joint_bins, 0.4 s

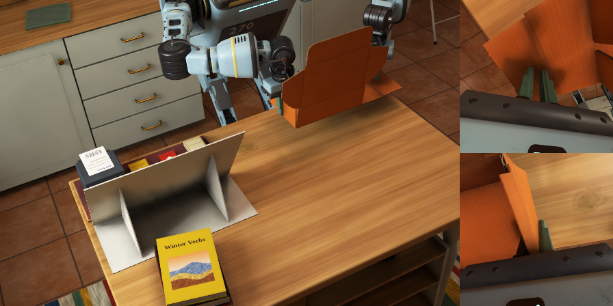R joints 123 30 -89 96 91 -92 67, 530 -121 103, -1 -1 -100, 0 -100 1, 9. L joints 126 45 -91 103 92 -90 20, 524 217 107, 1 0 -100, -62 -78 -1, 12. Torso joints 316. Base. Camera 1814 -822 1163, -71 28 -64, 43 90 -9

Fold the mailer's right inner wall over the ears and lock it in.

127 128 128 128 127 129 128 14 130 143 124 130 130 130 169 12 129 128 128 128
